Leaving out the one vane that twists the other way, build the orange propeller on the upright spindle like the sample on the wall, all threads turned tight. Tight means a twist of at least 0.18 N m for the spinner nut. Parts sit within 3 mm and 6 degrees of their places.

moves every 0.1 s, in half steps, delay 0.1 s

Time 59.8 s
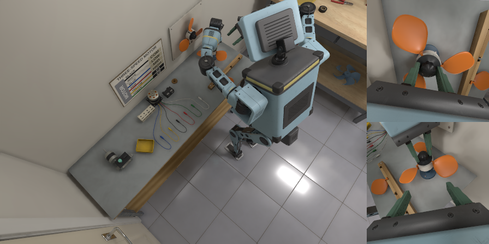C567 R576821546431569478469500595088e689771552 L544830536500600500568500426040e527782461

L500500500500382500500
L500500500498380499500
L500500500498386499500
L500500500500424500500
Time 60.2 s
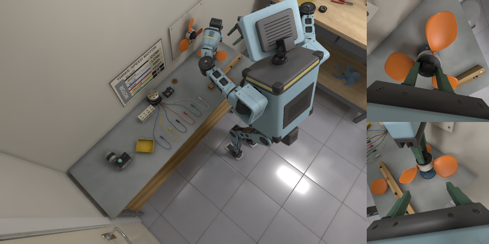C567 R576821546431569478469500595088e689771552 L544830536500600500600500506040e527783461

hold
hold
L500500500500500500500
hold
L500500500500506500484
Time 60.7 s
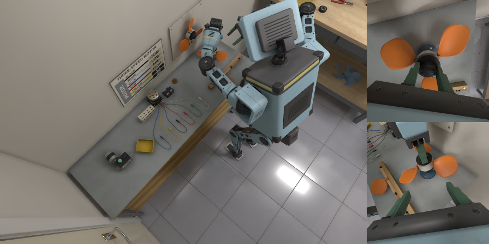C567 R576821546431569478469500595088e689771552 L544830536500600500592500539040e528783461

L500500500500546500500
L500500500500590500500
L500500500500614500500
L500500500500618500500
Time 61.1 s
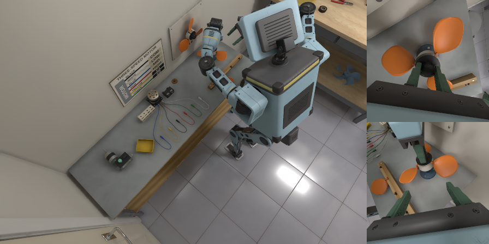C567 R576821546431569478469500595088e689771552 L545830536500600500600500506032e527783461

L500500500502620501500
L500500500502620501500
L500500500500618500500
L500500500500614500500
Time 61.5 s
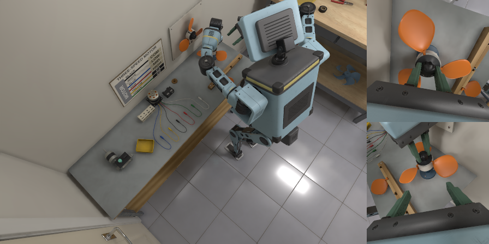C567 R576821546431569478469500595088e689771552 L545830536500600500567500426032e527781461

L500500500502614501500
L500500500502614501500
L500500500502614501500
L500500500502614501500
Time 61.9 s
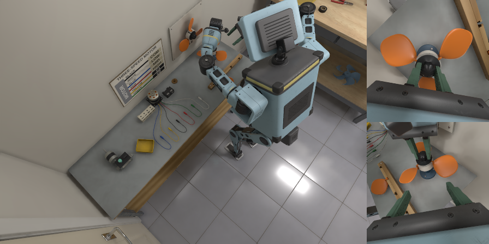C567 R576821546431569478469500595088e689771552 L544830536500600499489499401032e527780461

L500500500502614501500
L500500500501614498500
L500500500501616498500
L500500500503618499500
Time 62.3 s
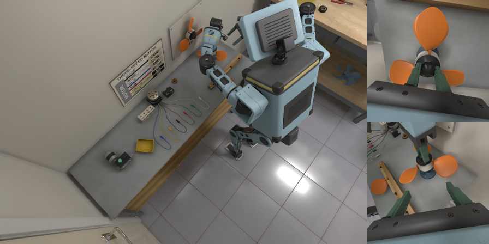C567 R576821546431569478469500595088e689771552 L544830536500600499418500443032e527779461

L500500500503592499500
L500500500500546500500
hold
hold
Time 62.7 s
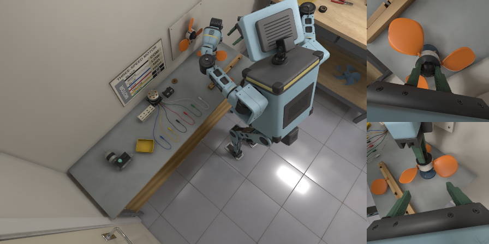C567 R576821546431569478469500595088e689771552 L544830536500600499400500503032e527779461

L500500500500450500510
L500500500500400500508
L500500500501382498500e498510499
L500502500501382498500
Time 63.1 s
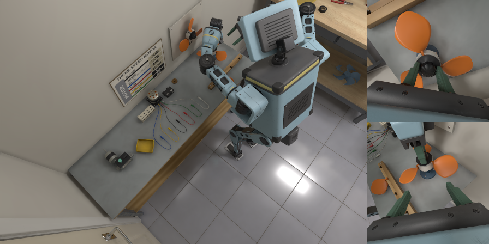C567 R576821546431569478469500595088e689771552 L544830536500600499405500468040e527779461

L500502500498384499500
L500498500498384499500
L500500500500386500500
L500500500500386500500
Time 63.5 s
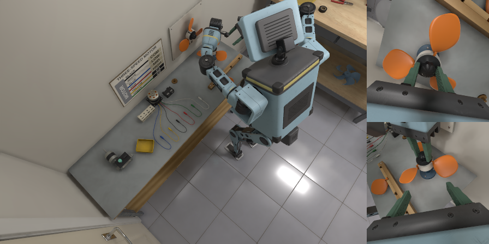C567 R576821546431569478469500595088e689771552 L545830536501600499464500407040e527780461

L500500500500386500500
L500500500500388500500
L500500500500386500500
L500500500500382500500
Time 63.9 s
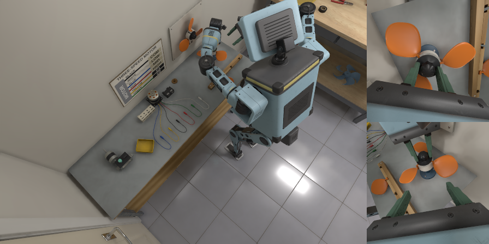C567 R576821546431569478469500595088e689771552 L544830536500600500546500411040e527781461

L500500500498382499500e504512502
L500500500498380499500
L499500502500380500500
L499500502500382500500
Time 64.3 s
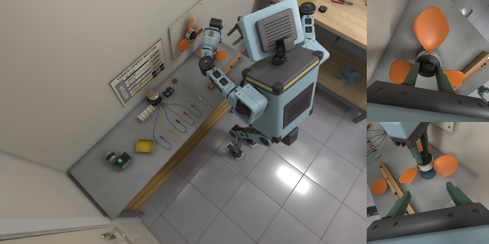C567 R576821546432569478469500595088e689771552 L544830536500600500598500480040e527783461

L500502500500416500500
L501500498500464500500
hold
L500500500
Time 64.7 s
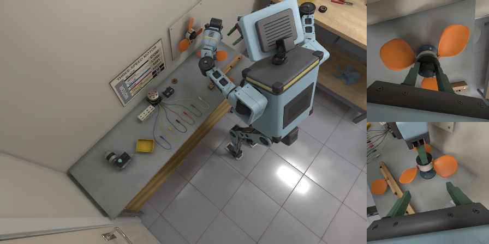C567 R576821546431569478469500595088e689771552 L544830536500600500592500539040e527784461

L500500500500502500484
L500500500500536500500
L500500500500584500500
L500500500500610500500
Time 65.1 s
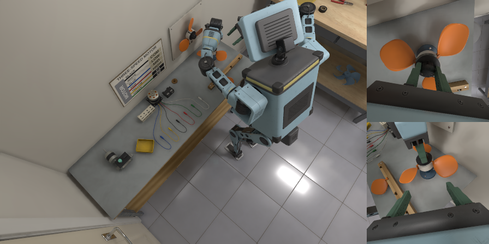C567 R576821546431569478469500595088e689771552 L545830536500600500598500521032e527783461

L500500500502618501500
L500500500502620501500
L500500500500620500500
L500500500500618500500
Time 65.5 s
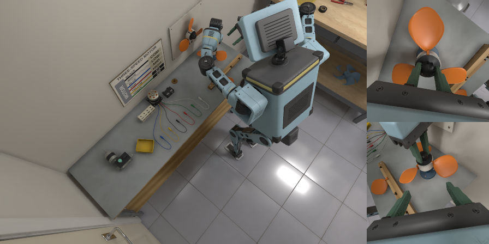C567 R576821546431569478469500595088e689771552 L545830536501600500585499447032e527782461

L500500500502616501500
L500500500502614501500
L500500500502612501500
L500500500502614501500
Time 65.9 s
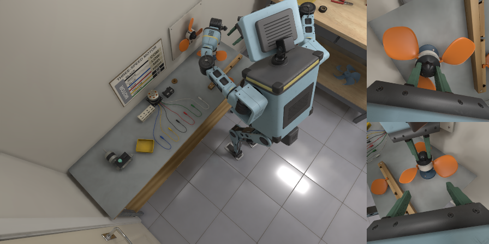C567 R576821546431569478469500595088e689771552 L545830536501600499514499401032e527781461

L500500500502616501500
L500500500502614501500
L500500500501614498500
L500500500501614498500
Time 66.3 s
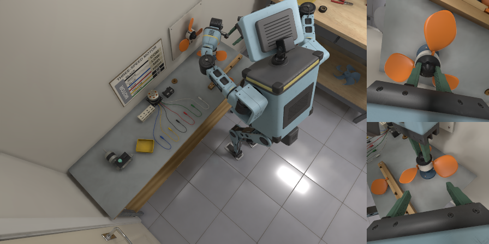C567 R576821546431569478469500595088e689771552 L544830536500600499435499424032e527780461

L500500500501616498500
L500500500501600498500
L500500500501554498500
L500500500500518500500
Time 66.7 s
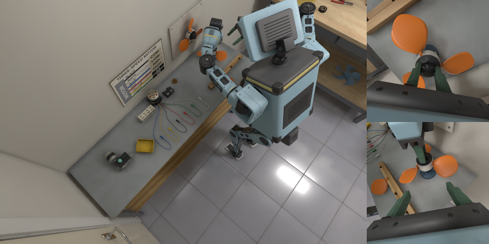C567 R576821546431569478469500595088e689771552 L544830536500600499400500496032e527779461

hold
hold
L500500500501450498510
L500500500500400500508
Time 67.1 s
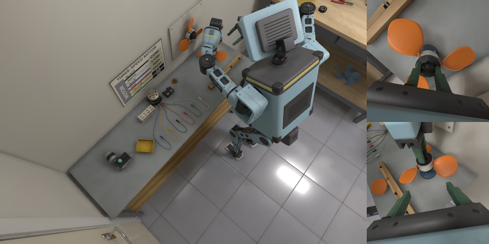C567 R576821546431569478469500595088e689771552 L544830536500600499400500504032e527779461

L500500500500380500500
L500500500500382500500
L500502500500382500500
L500502500501386498500e500512500
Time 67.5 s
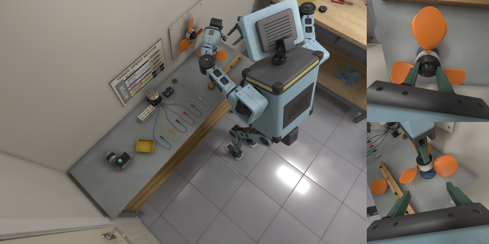C567 R576821546431569478469500595088e689771552 L544830536500600500428500430040e527779461

L500500500501386498500
L500498500498386499500
L500500500498386499500
L499500502500386500500
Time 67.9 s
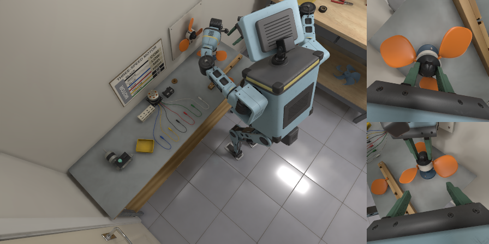C567 R576821546431569478469500595088e689771552 L544830536501600500506500400040e527781461

L500500500500386500500
L500500500500384500500
L500500500500382500500
L500500500500380500500
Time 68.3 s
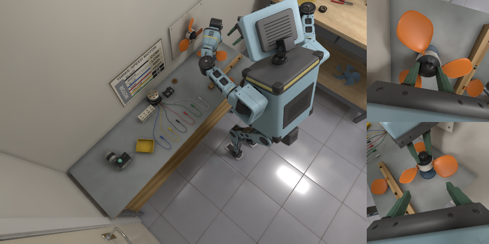C567 R576821546431569478469500595088e689771552 L544830536500600500580500439040e527782461

L500500500500380500500
L500500500498382499500
L500500500498416499500
L500500500500464500500
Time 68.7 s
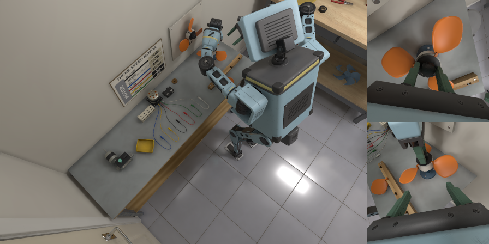C567 R576821546431569478469500595088e689771552 L544830536500600500597500524040e527783461

hold
hold
L500502500500550500484
L500502500500600500500
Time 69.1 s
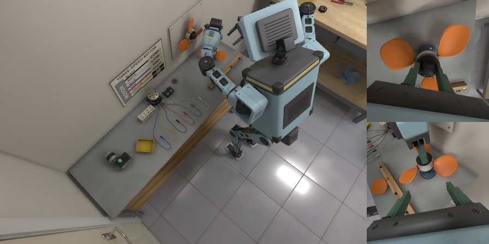C567 R576821546431569478469500595088e689771552 L544830536500600500592500539040e527783461

L500500500500618500500
L500500500502620501500
L500500500502618501500
L500500500500618500500
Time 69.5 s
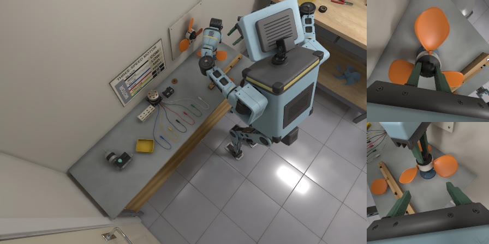C567 R576821546431569478469500595088e689771552 L545831536500600500592500460032e527782461

L500500500500618500500
L500500500502614501500
L500500500502614501500
L500500500502614501500
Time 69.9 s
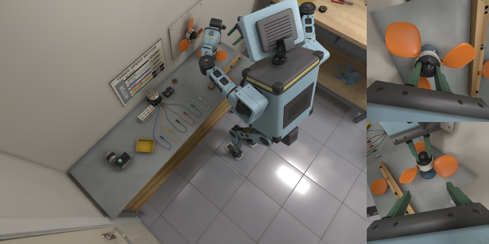C567 R576821546431569478469500595088e689771552 L545831536501600500528499404032e527781461

L499500502502614501500
L499500502502612501500
L499500502502614501500
L499500502503614499500
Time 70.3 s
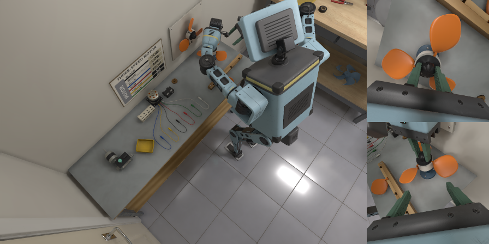C567 R576821546431569478469500595088e689771552 L545831536500600499447499415032e527780461

L499500502503616499500
L499500502503616499500
L499500502503588499500
L499500502501542498500
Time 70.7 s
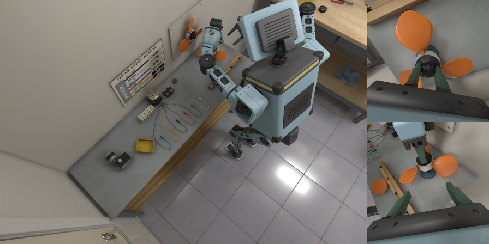C567 R576821546431569478469500595088e689771552 L544831535500600499401500485032e527779461

hold
hold
L499500502500490500510
L499500502500450500508
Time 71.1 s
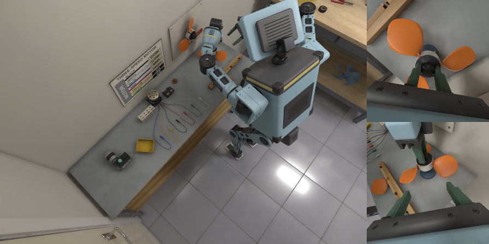C567 R576821546431569478469500595088e689771552 L544831535500600499400500504032e527779461

L500500500501404498500
L501500498501384498500e498512499
L500500500500382500500
L500500500500384500500
